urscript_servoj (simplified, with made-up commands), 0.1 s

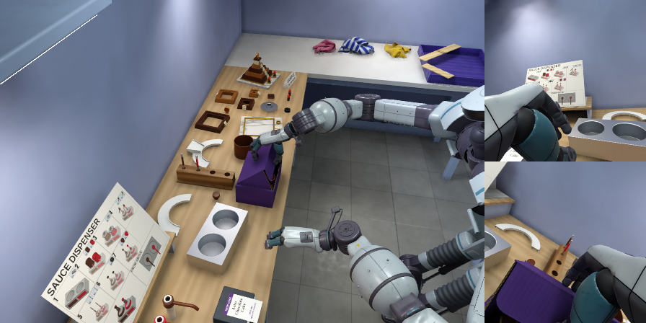R joints 87 45 -58 107 36 -79 56, 821 -183 177, 15 1 -99, 99 -6 15, 66, tips 21 14 154, 29 100 155, 6 101 154. L joints 98 70 -89 130 5 -62 115, 723 255 188, 56 -26 -79, -80 -40 -44, 23, tips 21 -36 153, 30 -80 155, 5 -80 154. Torso joints 450. Base. Camera 684 1038 1234, 15 -74 -66, -98 -19 -1
right: servoj([1.5150, 0.7803, -1.0081, 1.8667, 0.6231, -1.3754, 0.9782])
right: rq_move(113)
right: set_thumb([0.021, 0.014, 0.154])
right: set_index([0.029, 0.100, 0.155])
right: set_middle([0.006, 0.101, 0.154])
left: servoj([1.7181, 1.2173, -1.5504, 2.2628, 0.0881, -1.0812, 2.0134])
left: rq_move(205)
left: set_thumb([0.021, -0.036, 0.153])
left: set_index([0.030, -0.080, 0.155])
left: set_middle([0.005, -0.080, 0.154])
set_torso([0.450])
set_base([0.000, 0.000, 0.0000])

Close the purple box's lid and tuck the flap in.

right: servoj([1.5147, 0.7758, -1.0103, 1.8544, 0.6224, -1.3720, 0.9711])
right: rq_move(119)
right: set_thumb([0.021, 0.017, 0.153])
right: set_index([0.029, 0.099, 0.155])
right: set_middle([0.006, 0.100, 0.154])
left: servoj([1.7254, 1.3297, -1.5483, 2.2246, 0.1054, -0.8935, 1.8495])
left: set_thumb([0.022, -0.036, 0.153])
set_base([0.000, 0.000, 0.0001])
